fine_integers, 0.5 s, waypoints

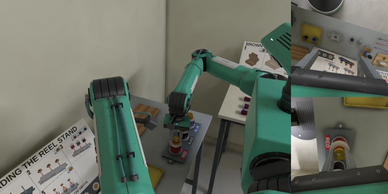R 414 -127 895, 0 0 -100, 99 14 0, 27. L 464 285 1168, 0 0 -100, 0 100 0, 110. Base. Camera 228 643 1644, 33 -77 -55, -93 -37 -3
41377,-12698,89486,20532,23735,29,2712,46429,28550,116835,5,-31395,0,11000,0,0,0

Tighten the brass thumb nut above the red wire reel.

41441,-12538,89526,30203,8831,-79,1611,46406,28579,116824,2,-31406,5,11000,2,5,0
